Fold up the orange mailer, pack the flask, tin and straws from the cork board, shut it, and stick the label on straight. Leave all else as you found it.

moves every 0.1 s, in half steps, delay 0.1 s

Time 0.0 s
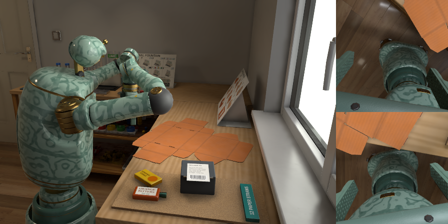C519 R461612544499600499523500403110e493571481 L453609606500600500523500403110e429575672

hold
R498494500 L498494500
R498484500e489470492 L498484500e490476499
R496472499500500498500e482446487 L496472499500500498500e482458498
R494462497e478438485 L494460497e478448497
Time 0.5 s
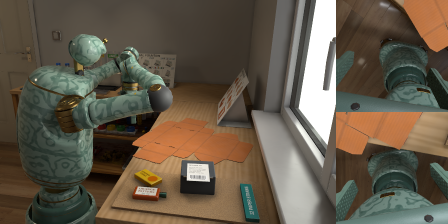C519 R461608544500600499523499403110e491564480 L453604606501600500523500403110e427570671

R496452497e476434485 L496452497e478444495
R500442500e472428486 L500442500e479436493
R498450500e477438489 L498450500e481444493
R500456500e479444489 L498456500e482448496
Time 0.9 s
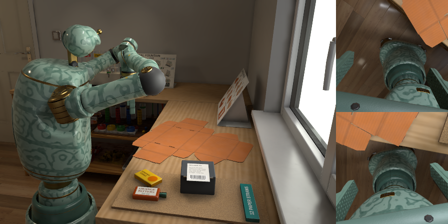C519 R460596544500600499523499403110e486550477 L453593606501600500523500403110e423557670

R500458500e481448491 L500458500e482450496
R500454500e481446491 L500454500e485448494
R500454500e481446493 L498454498e485448494
R498458500e481448493 L498458500e486450496
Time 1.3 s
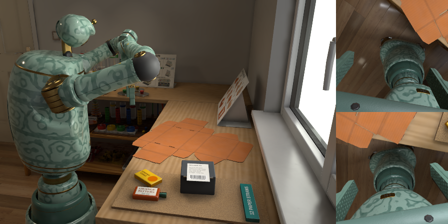C519 R461586544500600499523499403110e481538476 L453583606501600500523500403110e419546669

R498458498e483450494 L500458500e487452494
R502456500e483450494 L502456500e487450494
R500464500e486456496 L500462500e488458496
R500462500e486454496 L500462500e488456496
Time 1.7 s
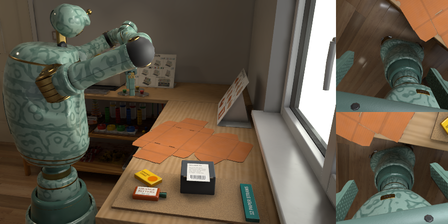C519 R461579544500600499523500403110e478527474 L453576606501600500523500403110e417535668

R500458500e484450496 L500458500e489450494
R500462500e486452496 L500462500e489452494
R500472500e488460496 L500474500e490460497
R500488500e494478499 L500488500500500502500e494478499
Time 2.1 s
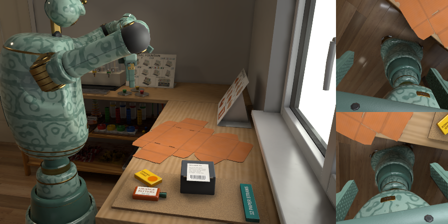C519 R461571544500600500523500403110e475517474 L453568606501600500523500403110e414525667

Re498492500 L502496500
hold
hold
R498496498500500500500
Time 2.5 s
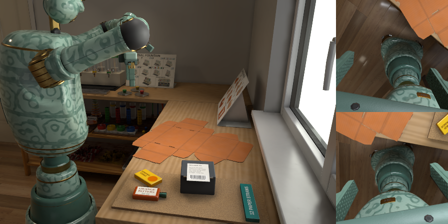C519 R461571544500600499523500403110e475516474 L453568607500600500523500403110e414524666

hold
R500498500 B501501498
B504504493
B508508486
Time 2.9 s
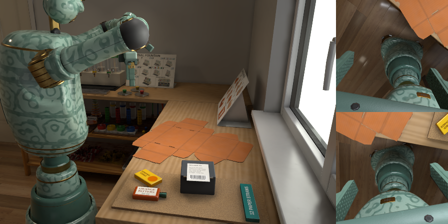C519 R462571544500600500522500402110e474516474 L455568606500600500521500402110e416524667

B512512479
B516516473
B520520467
B523522463
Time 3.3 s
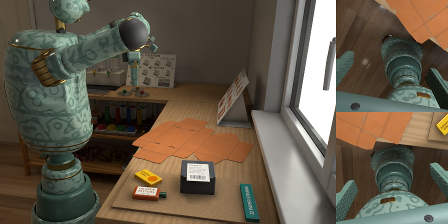C519 R467571545500600500514500401110e474516474 L464568608500600500514500401110e431524671

B525524458
B526525457
B527526455
B526525456
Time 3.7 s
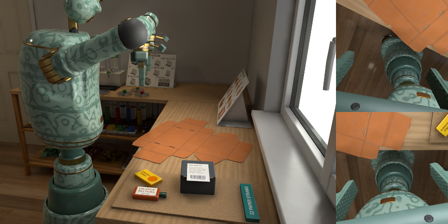C519 R476571546499600500501500400110e473516474 L482568609500600500501500400110e457524676

B526524457
B524522461
B521520465
B519518469
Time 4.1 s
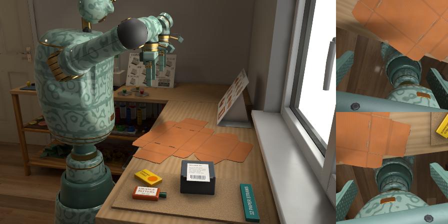C519 R485571546499600500488500401110e473516475 L499568607500600500488500401110e481524677

B515515474
B511511482
B507507489
hold
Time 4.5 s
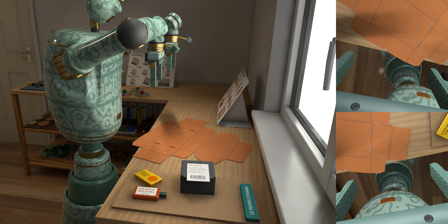C519 R488571545499600500483500401110e473516475 L506568606500600500483500401110e493524676

hold
hold
hold
L498502498498498502500
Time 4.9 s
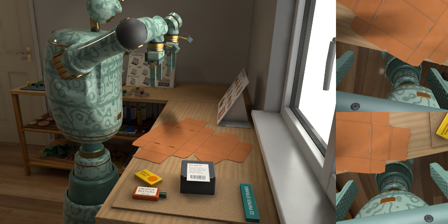C519 R488571545499600500483500401110e473516475 L505568605500600500483500401110e493524676

L493504493495496505500
L488504488491492509500e497502504
L484506482488488512500e497502504
L479508475485486518500e499508506
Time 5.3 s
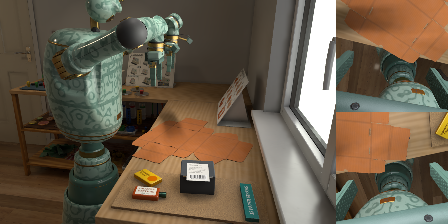C519 R488571545499600500483500401110e473516475 L503569603494600494489493401110e493525677

L476508470481482524500e497510510
L473504464476476527500e494510511
L470498457475470531500e496514512
L468492451472464539500e496518512
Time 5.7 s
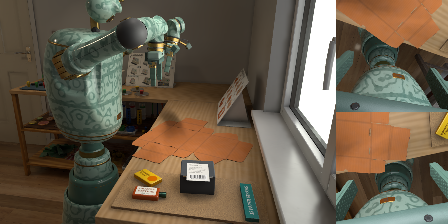C519 R488571545499600500483500401110e473516475 L496570594474593473513475404110e492528678

L471484445472458544500e494516513
L476474442470452552500e492516515
L484462439470444558500e490520515
L499452437471438567500e491520519
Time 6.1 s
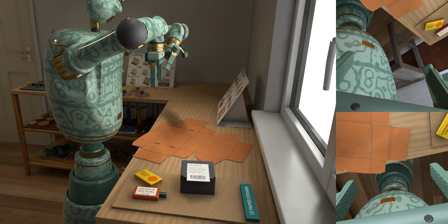C519 R488571545499600500483500401110e473516475 L492565583459573446552470420110e491531681

L517444438471432575500e492522517
L540440445472428583500e490520517
L565440455473426589500e487520520
L591444468474422597500e487524518
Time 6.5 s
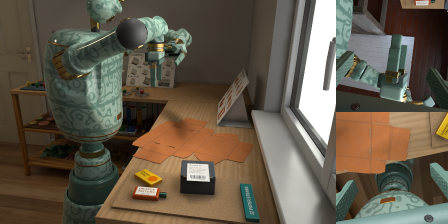C519 R488571545499600500483500401110e473516475 L502551570468529410595514471110e489535684

L613458486477420604500e488524516
L632478506479418608500e485524518
L643506528479420610500e485524518
L648534551476418612500e483518518
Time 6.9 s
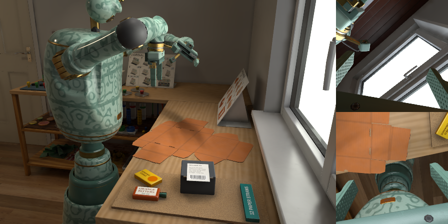C519 R488571545499600500483500401110e473516475 L527548571508507401566574510110e486540688

L642562570478418612500e481518520
L625592588478420612500
L603614603479420608500
L575630611481420604500e484516514
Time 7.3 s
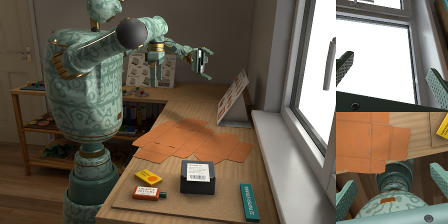C519 R488571545499600500483500401110e473516475 L557570592558524423470595507110e483543691

L544642615484420601500e484520514
L512644615487426595500e482516516
L486640611490428589500
L465630604495430580500
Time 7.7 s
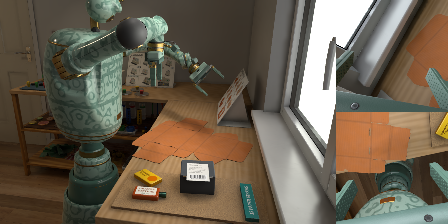C519 R488571545499600500483500401110e473516475 L559601616563563454422553467110e479546694

L447624604497432576500
L434610598500436571500
L425594586503442563500
L421578576506446557500
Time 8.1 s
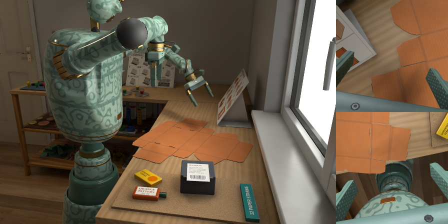C519 R488571545499600500483500401110e473516475 L544624636539590479429515431110e476548697

L424562564507454549500
L434546551507464539500
L444534541506470531500
L455522530505476523500
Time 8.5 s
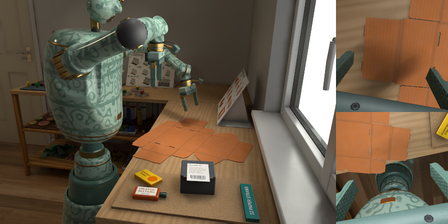C519 R488571545499600500483500401110e473516475 L532632646519598490447502416110e474549698

L471512518504486515500
L485506508503494508500
hold
hold
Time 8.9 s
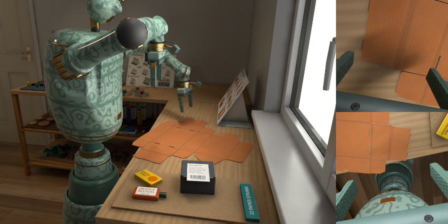C519 R488571545499600500483500401110e473516475 L528634649512599493452500412110e474549698

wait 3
L500498498
hold
L500498500
hold
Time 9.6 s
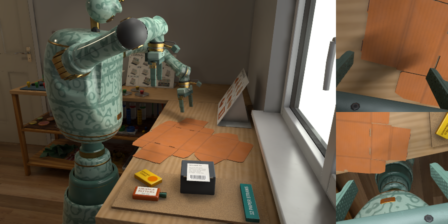C519 R488571545499600500483500401110e473516475 L528634649512599493452500412110e474549698

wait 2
R498500502502502500500
R495502507506506503500
R492504515509508505500e502506500
R491504521513512508500e500504498
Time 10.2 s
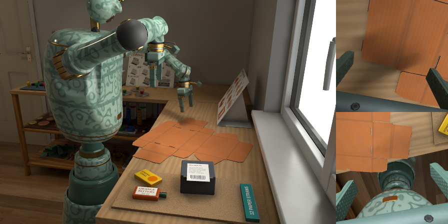C519 R487571548497600505478504402110e473517475 L528634649512599493452500412110e474549698

R488506529517518510500e503510496
R483506534520524515500e505516497
R480504542524528519500e505522493
R479500548529534524500e504528488
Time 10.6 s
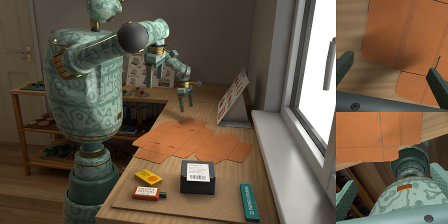C519 R483573556487597522459515410110e474520474 L528634649512599493452500412110e474549698

R478494554530538528500e504528488
R478486559531544537500e503526490
R479478564534550543500e505532491
R483470566535556551500e502534486
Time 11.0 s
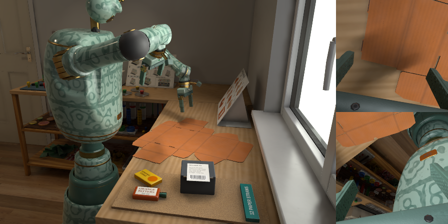C519 R480570567475585547430518431110e475526472 L528634649512599493452500412110e474549698

R489460565534558559500e502534488
R499450566535562569500e502542486
R512442560536564578500e500546486
R527434554534566586500e498548484
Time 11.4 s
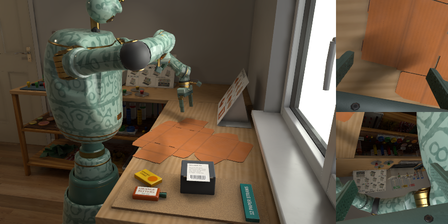C519 R480560582469554578405486472110e475534470 L528634649512599493452500412110e474549698

R545432543535566594500e496546485
R562434531534566604500
R580440517535564612500
R599452502538562618500
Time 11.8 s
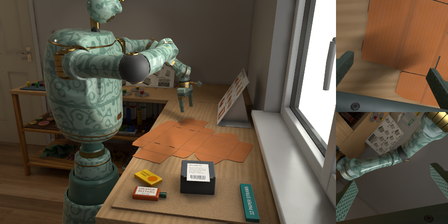C519 R493546589489514598436423503110e474543467 L528634649512599493452500412110e474549698

R615472486540562621500
R625494471541560623500
R629522459545560627500
R629552447545560629500e494542497
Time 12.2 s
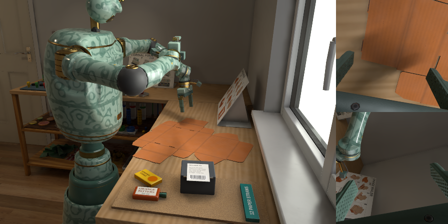C519 R523546582539493592534408479110e473553465 L528634649512599493452500412110e474549698

R617582440543560625500e496534499
R602612434543564623500e497530504
R576634432538566616500e499528508
R550650430533568612500e501526508
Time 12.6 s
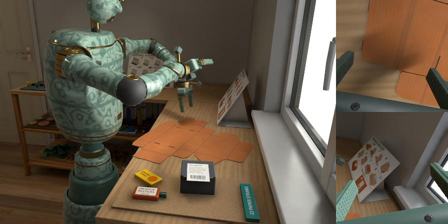C519 R541567569570516569570466437110e472560466 L528634649512599493452500412110e474549698

R520656432526566603500e503524510
R493654434519564596500e504520513
R472642438512562587500e504516513
R454630441505560577500e504514513
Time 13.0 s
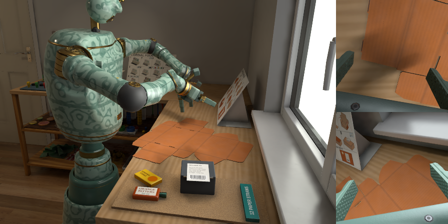C519 R541600555569560540535520409110e472565468 L528634649512599493452500412110e474549698

R439616443498556570500e504514513
R433598448495552562500e504514513
R428584452492548555500e504514513
R431566458489540547500e503512510
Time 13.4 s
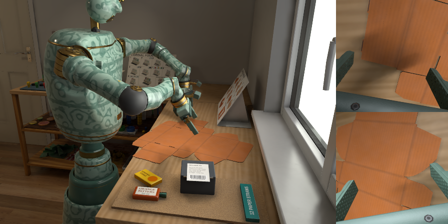C519 R527623544545588515485524404110e473568470 L528634649512599493452500412110e474549698

R437552463488534541500e503510508
R440540467487528535500e503508508
R449530475488524527500e503508508
R457522478489520523500e501506506
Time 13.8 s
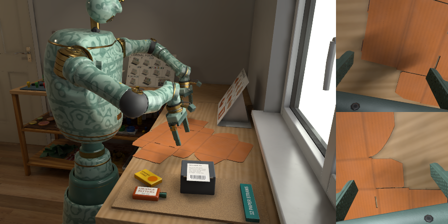C519 R513633536520598498458507410110e473570471 L528634649512599493452500412110e474549698

R468514483492514517500e501504504
R477510489494508511500e501502504
R487506494497504508500e502502502
hold
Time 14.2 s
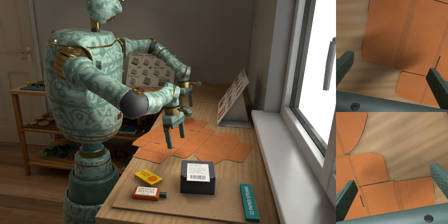C519 R509635534512599494453500412110e473571472 L528634649512599493452500412110e474549698

hold
hold
hold
R498504500500500500460 L531504480500500500460
R498508500500500498460 L562508460500500500460
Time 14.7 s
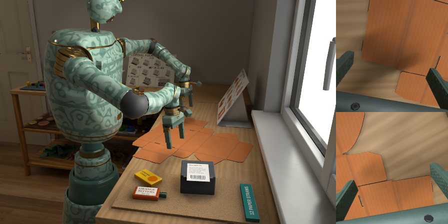C519 R509634534512599494453500412110e473571472 L529634648512599493452500412110e477549696

R500512498500500500460 L573510452500500500460
R500512498500500500460 L573510454500500500460
R498510500498500500460 L573510454500498500460
R498510500498500500464 L573508454500498498467
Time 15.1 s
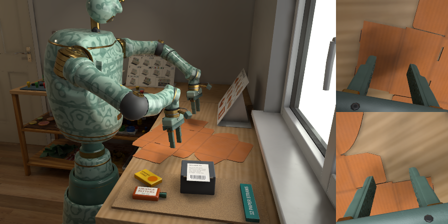C519 R509637534512599493452500412026e473573472 L547637637511599494452500412022e491552683

R500510500 L573508454
R500508500 L567508457
R498504500 L542506474
hold
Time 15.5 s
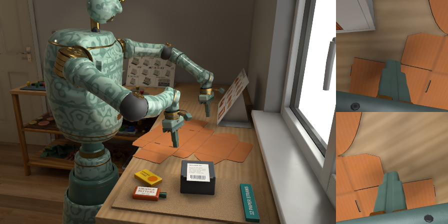C519 R509639533512599493452499412000e472574473 L560639628512599494453500412000e499555670

R498500502 L500498502
hold
hold
hold
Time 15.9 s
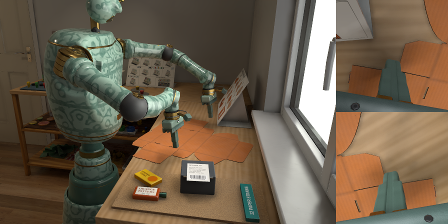C519 R509639534512599493452499412000e472574473 L560639628512599494453500412000e499555670

R500534500 L502534500
R500566498502502498500 L502568500498502500500e507534477
R500564498 L500568498
R498544498500500500500 L500544500
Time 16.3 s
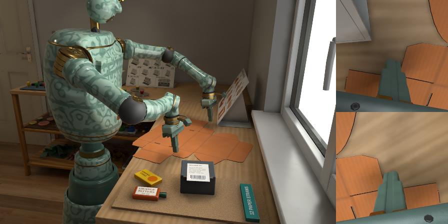C519 R509648533512599493452500412000e470580474 L561649628512599493452499412000e500561667

R498528500 L500528500
R498520500 L500520502
R500510500
L500506500
